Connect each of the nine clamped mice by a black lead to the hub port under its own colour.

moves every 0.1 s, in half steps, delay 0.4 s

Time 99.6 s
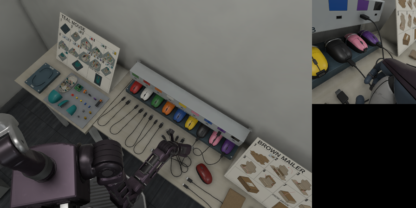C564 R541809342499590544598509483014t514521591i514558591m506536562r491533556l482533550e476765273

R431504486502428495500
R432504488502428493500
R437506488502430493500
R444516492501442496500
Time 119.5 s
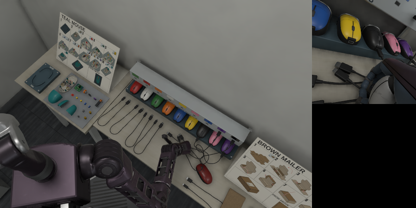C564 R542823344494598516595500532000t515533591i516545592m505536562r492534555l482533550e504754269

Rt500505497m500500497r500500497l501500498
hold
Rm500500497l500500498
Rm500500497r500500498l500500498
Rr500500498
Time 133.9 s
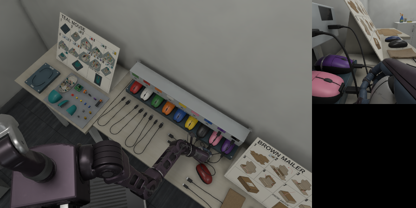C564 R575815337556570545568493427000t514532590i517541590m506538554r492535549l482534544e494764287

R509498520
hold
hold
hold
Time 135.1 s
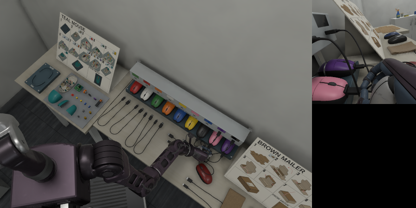C564 R576814339562561549565496424000t513532589i516545590m506537557r492534550l482533546e492765289

R475460488483484512500t500499500e506488449
R470470494470470523500t499505499i500497499m500500499r500500499e525480445
R466480501458460532500t499504500i500499500m501500500r500500501e543472447
R461484503453456536500t499502499i500498499r500500499e552468454
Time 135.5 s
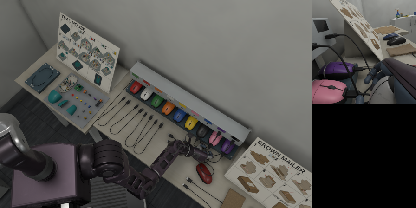C564 R574811337561562549565497424016t515519591i514558591m505537562r492534555l482533549e490765286

R458486508451454536500t500501500i500501500m500500501r500500501e560464466
R459490510453454536500i500498500m499500500r500500499e565462479
R461494516459450527500i500501501r500500501
R460500520464442519500
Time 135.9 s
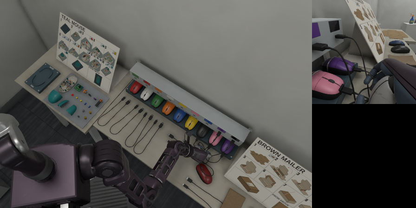C564 R568806336541579545578494438013t514521590i514557591m505536562r492534555l482533550e493762276

R459508527474434509500
R459514534478430504500
R460518537484428502500e546464492
R463518539485430501500e549462500
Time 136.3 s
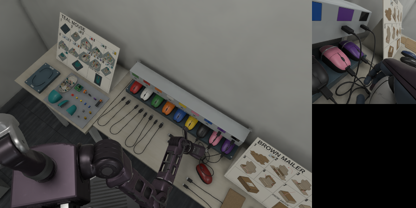C564 R560805338512595527594497467012t514522590i514556592m505536562r492534555l482533550e504755271

R470520534487438500500e542466506
R475522526491454499500e530478513
R483528517494472500500e515494514
R491530510
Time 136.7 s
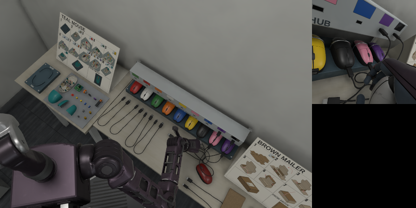C564 R552808343500599516599498512012t514522590i514557592m505536562r492534556l482533550e511750269

R496522506
hold
hold
hold
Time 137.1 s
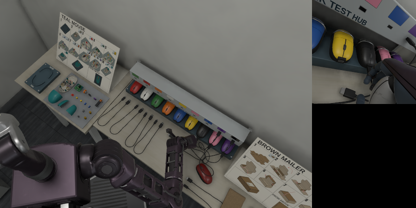C564 R548813347497600509592500539012t514522590i514557592m505536562r492534556l482533550e518745270

R497506510502504495500
R495512517505506490500
R494520519505506490500
R495520515504504492500
R496524508
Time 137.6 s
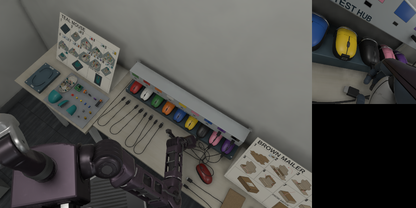C564 R548815348496599509592500539012t514522590i514557592m505536562r492534556l482533550e517747272

R496526501
R498526501
R497522499
R498512501
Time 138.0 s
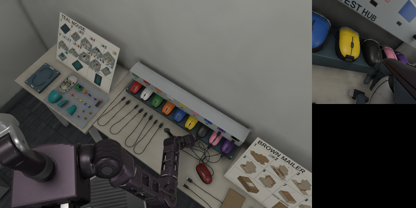C564 R547818351502599512593494536012t514522590i514557592m505536562r492534556l482533550e512751274

hold
Rt500499501
hold
hold
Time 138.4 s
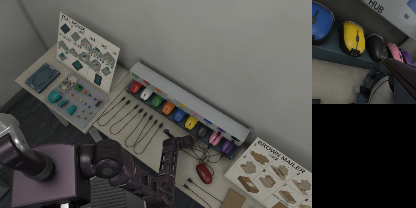C564 R547823351503599512593493535012t514522590i514557592m505536562r492534556l482533550e510753276

Rt500504501i500495500m501500501
hold
Ri501495500
Ri501495500
Rt501502500i501495500
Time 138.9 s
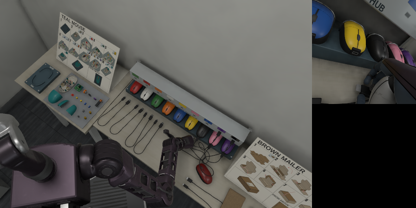C564 R547823351502599512593493535012t514522590i514557592m505536562r492534556l482533550e510753276

Rt501500500i500497499r500500499
Rt501506498i501493496m500500498r500500498l500500499
Rt501511495i502489493m500500497r500500497l501500498
Rt501513495i502488493
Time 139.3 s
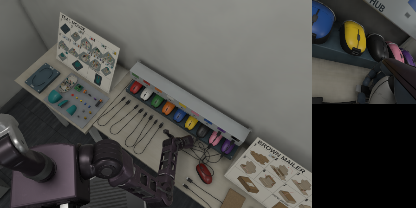C564 R547823351502599512593493535007t514525590i515552592m506536563r492534556l482533550e510753276

Rm500500497r500500498l501500498
Rm500500497r500500498l500500498
Rr500500498
Rm500500497r500500498l500500498
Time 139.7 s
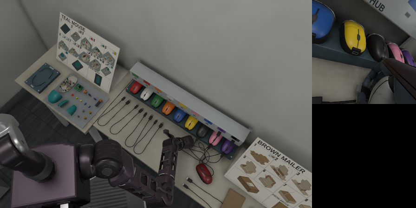C564 R547823351502599512593493535005t515525590i515550592m506537561r492534554l482533548e510753276

hold
R492496503m500500497r500500498l500501498
R484488503
R471484495
R461484486i502487493m500501498r500501498l500501499
